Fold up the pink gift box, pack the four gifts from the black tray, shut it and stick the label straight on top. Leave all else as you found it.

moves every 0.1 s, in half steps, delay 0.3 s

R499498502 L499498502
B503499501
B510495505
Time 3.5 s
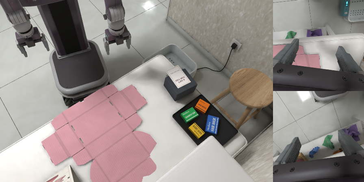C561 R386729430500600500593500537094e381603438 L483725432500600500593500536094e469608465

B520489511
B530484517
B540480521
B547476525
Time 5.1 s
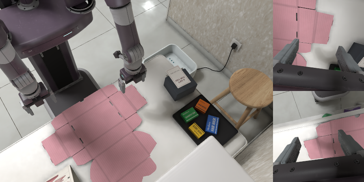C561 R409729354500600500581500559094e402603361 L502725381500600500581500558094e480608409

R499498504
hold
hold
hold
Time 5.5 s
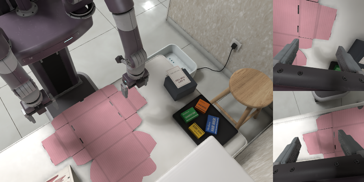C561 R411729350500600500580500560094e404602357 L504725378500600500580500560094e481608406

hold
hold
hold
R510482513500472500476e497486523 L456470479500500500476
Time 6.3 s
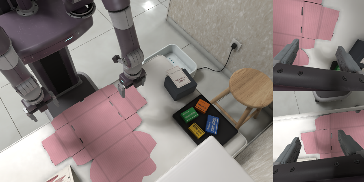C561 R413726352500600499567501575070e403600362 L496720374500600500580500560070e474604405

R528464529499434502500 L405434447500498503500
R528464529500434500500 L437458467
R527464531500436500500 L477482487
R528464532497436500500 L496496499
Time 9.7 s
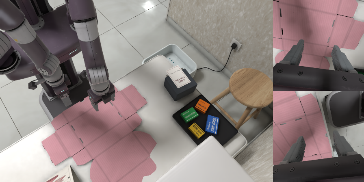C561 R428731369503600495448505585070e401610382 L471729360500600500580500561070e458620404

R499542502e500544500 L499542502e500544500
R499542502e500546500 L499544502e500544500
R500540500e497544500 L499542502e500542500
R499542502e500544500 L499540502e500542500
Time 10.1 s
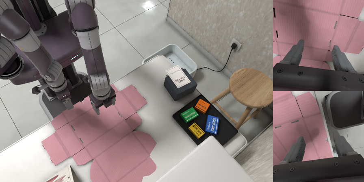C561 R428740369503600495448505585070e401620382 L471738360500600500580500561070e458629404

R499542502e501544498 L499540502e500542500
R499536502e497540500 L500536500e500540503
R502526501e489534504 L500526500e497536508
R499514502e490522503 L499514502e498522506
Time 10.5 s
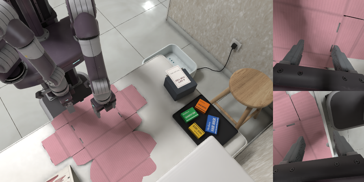C561 R428750369503600495448505585070e401629382 L471747361500600500580500561070e458638404

hold
R499500502
hold
hold
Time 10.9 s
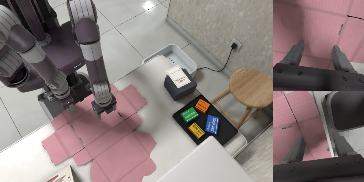C561 R428753369503600495448505585070e399633383 L471751361500600500580500561070e458643406

hold
R509524495 L508534493
R519546489500502500500 L515564487498502499500
R516546489 L513562490
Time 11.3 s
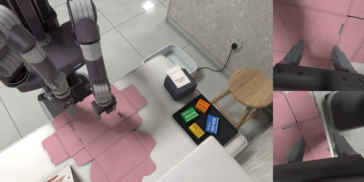C561 R428753369503600495448505585070e400633383 L471751360500600500580500561070e458643405

R505530496 L504538498
R498514503 L498516503
hold
R499508502500500500500
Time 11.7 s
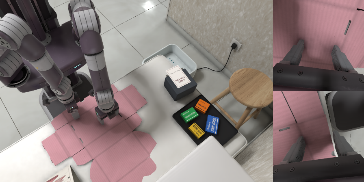C561 R431761367502600496449505586069e408639379 L474761358500600500580500560070e460650399

hold
hold
R498504496 L498516503
R499502492 L498520503
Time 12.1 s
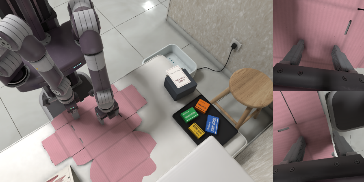C561 R431761367503600496449505586069e408639378 L474761358501600499580500560070e460650399

R503502487
R505502484
hold
R503500490
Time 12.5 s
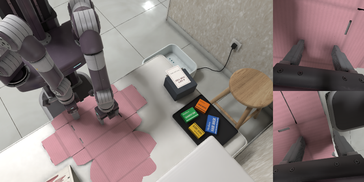C561 R432761367503600497449504586071e408640378 L474761358501600499580500560070e460650399

R503498490
R505496491498500499500
R505496494503500492500
R505496494505498486500
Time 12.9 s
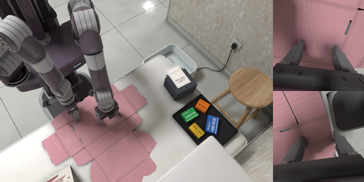C561 R432761366502600497449504586071e408640377 L474761358501600499580500560070e460650399

R508498493504486488500 L498520503
R512496494499474494500
R512488494495478496500
R510476493492492494500
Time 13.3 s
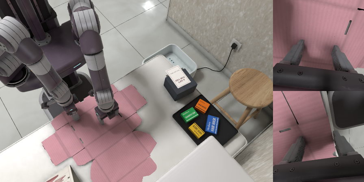C561 R432761366508600501445504584071e406639376 L474761358501600499580500560070e460650399

R510468490489500489500
R513464487485502486500
R516462482487502487500
R521462479489500491500
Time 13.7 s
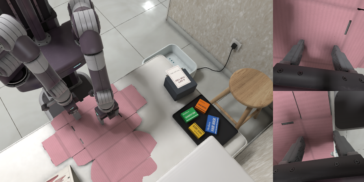C561 R433758365512599497438509578072e403637378 L474761358501600499580500560070e460650399

R527462468494504501500
R536466457498508509500
R543476447500506510500
R543486444501504511500
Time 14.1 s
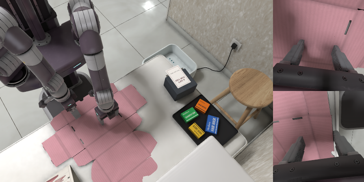C561 R435750362514599491439516578072e398633381 L474761358501600499580500561070e460650399

R539496446501502508500
R537508448502502504500
R536520450502500501500
R531528456
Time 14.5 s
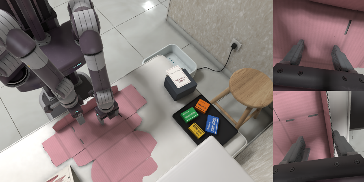C561 R443747352505600494440508580071e403635376 L474761358501600499580500561070e460650399

R523528467498500499500
R514522478
R507514488
hold
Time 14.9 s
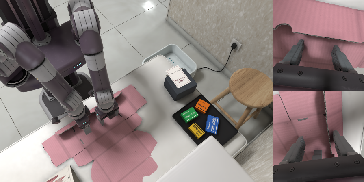C561 R449751344504600496440506580071e410641369 L474761358501600499580500561070e460650399

R505508491
hold
hold
hold
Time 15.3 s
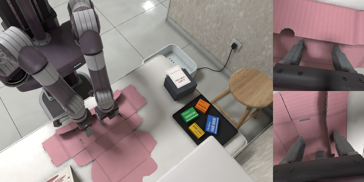C561 R450752343504600496440505580072e410642368 L474761358501600499580500561070e460650399

hold
hold
hold
hold
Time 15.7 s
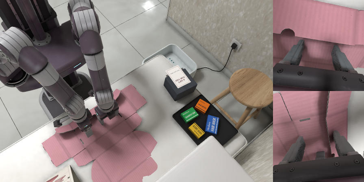C561 R450752343504600496440505580071e411642368 L474761358501600499580500561070e460650399

hold
hold
hold
hold
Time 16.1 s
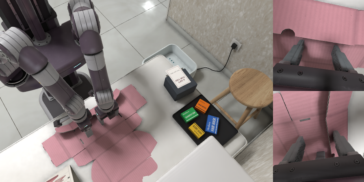C561 R450752343504600496440505580071e411642368 L474761358501600499580500561070e460650399

R478484516
R450468535
R425476536
R413494521
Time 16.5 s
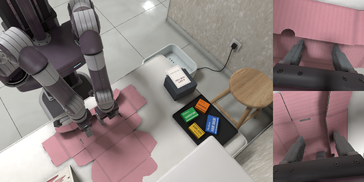C561 R448751344504600496440506580070e409641370 L474761358501600499580500561070e460650399

R410506499
R413510476
R418514455
R433514446
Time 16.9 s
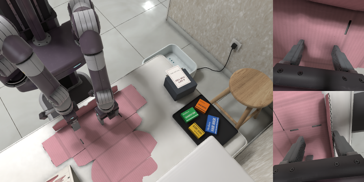C561 R431749348505600494440508580070e398634373 L474761358501600499580500561070e460650399

R476510446
R521504450
R549500459
R559500472
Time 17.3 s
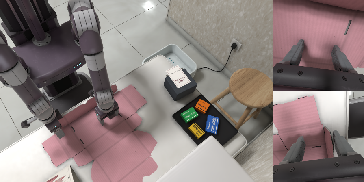C561 R419752338505600495440507580070e393635367 L474761358501600499580500561070e460650399

R563500493
R565500514
R557500534
R545500547
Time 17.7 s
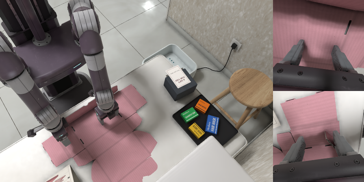C561 R430752332504600495440507580070e400639363 L474761358501600499580500561070e460650399

R526500558
R511498559
R504500538
R504500508
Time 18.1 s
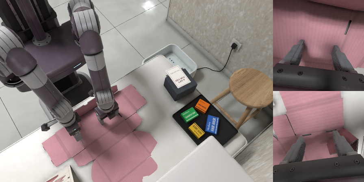C561 R440752341504600494440507580070e405639368 L474761358501600499580500561070e460650399

R516500462504506501500
R527498425507514500500
R520502415513532500500
R506506424516550499500
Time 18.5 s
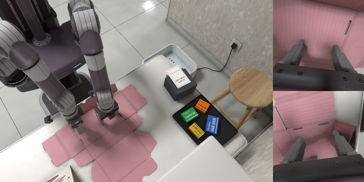C561 R442752343504600495441506581070e406639369 L474761358501600499580500561070e460650399

R498508443511560499500
R498510460504564501500
R498512470500566503500
R498512473500566503500
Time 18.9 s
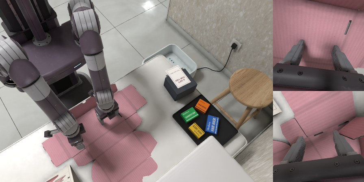C561 R444752327504600504470498595070e407646358 L474761358501600499580500561070e460650399

R498512473502566501500
R499512472502566501500
R499512472500566503500
R498512473502564504500
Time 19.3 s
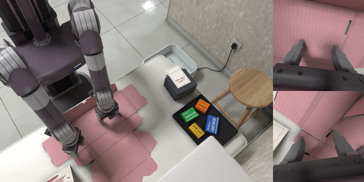C561 R444755321504600504518496598070e408649354 L474761358501600499580500561070e460650399

R498512473503562502500
R498514476502558501500
R499518484500536500500
R501524496
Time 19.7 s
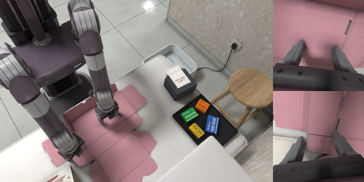C561 R443758315503600504561494579070e408653349 L474761358501600499580500561070e460650399

R499518502
R499508502
hold
hold
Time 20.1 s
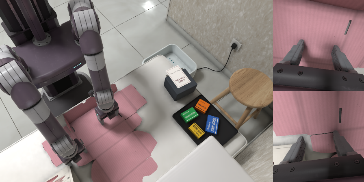C561 R443761313504600503573495568069e409656348 L474761358501600499580500561070e460650399

R512504504
R525504507
R528502509
R521502509501496498500
R512502507
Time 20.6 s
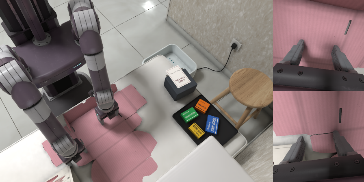C561 R444761313503600503574495568071e410656348 L474761358501600499580500561070e460650399

hold
R505498504
R505494504500498497500
R505496504493498490500
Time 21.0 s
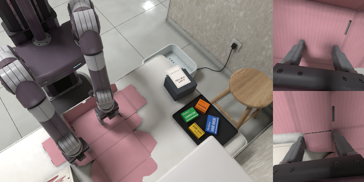C561 R447761314503600503573496568071e411657349 L474761358501600499580500561070e460650399

R505498504485500483500
R509498502487514487500
R513498500496526495500
R512490501504520495500
